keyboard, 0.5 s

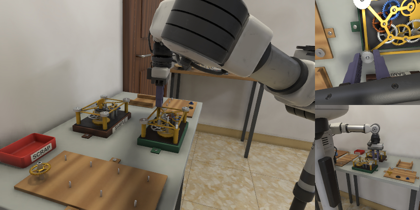R 18 211 642, 0 100 -1, -14 -1 -99, 23. Base. Camera 294, 2 33 94, 100 -6 0

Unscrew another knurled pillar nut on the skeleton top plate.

> a1 s1 q62 x5
